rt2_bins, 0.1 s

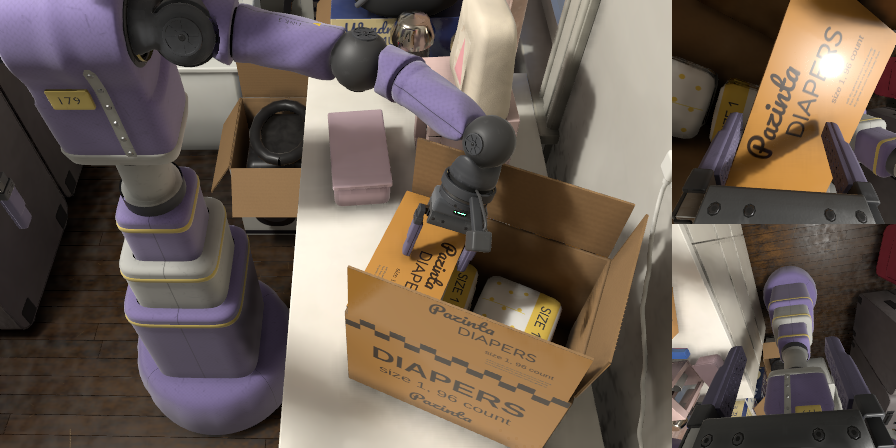R 379 3 435, 0 0 -100, 0 -100 0, 68. L 291 506 233, 32 -30 -90, -15 -95 27, 68. Camera 793 414 987, -59 -5 -81, -3 100 -4

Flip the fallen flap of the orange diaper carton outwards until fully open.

0 128 128 128 128 128 128 0 128 127 133 128 128 128 0
